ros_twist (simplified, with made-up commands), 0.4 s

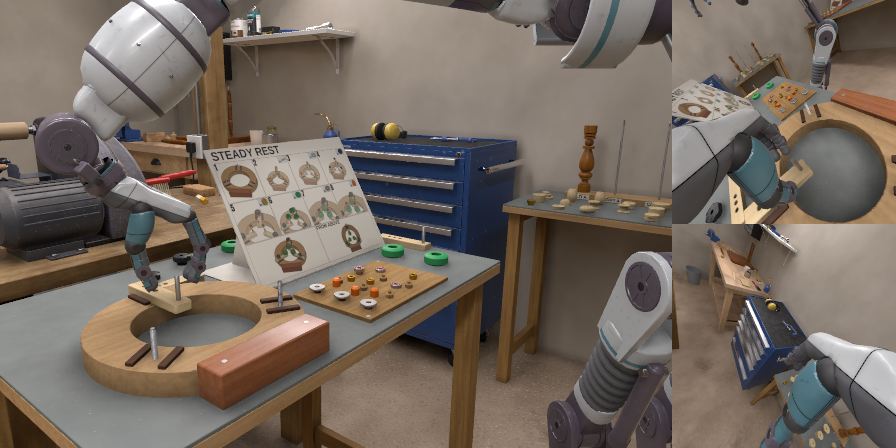R 599 54 573, 0 0 -100, 100 0 0, 119, tips 21 -14 152, 30 130 154, 6 130 155. L -71 888 89, -4 -6 -100, -55 84 -3, 45, tips 21 -25 153, 33 -91 154, 9 -91 154. Base. Camera -887 663 373, 97 -5 -24, -5 -100 0

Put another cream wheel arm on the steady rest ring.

right_twist: {linear: {x: 0.000, y: 0.000, z: 0.000}, angular: {x: 0.00, y: 0.00, z: 0.00}}
right_gripper: {position: 0.119}
right_thumb: {thumb_x: 0.000, thumb_y: 0.000, thumb_z: 0.000}
right_index: {index_x: 0.000, index_y: 0.000, index_z: 0.000}
right_middle: {middle_x: 0.000, middle_y: 0.000, middle_z: 0.000}
left_twist: {linear: {x: 0.038, y: -0.049, z: 0.118}, angular: {x: 0.00, y: 0.00, z: -0.49}}
left_gripper: {position: 0.046}
left_thumb: {thumb_x: 0.000, thumb_y: 0.000, thumb_z: 0.000}
left_index: {index_x: 0.000, index_y: 0.000, index_z: 0.000}
left_middle: {middle_x: 0.000, middle_y: 0.000, middle_z: 0.000}
cmd_vel: {linear: {x: 0.000, y: 0.000}, angular: {z: 0.000}}
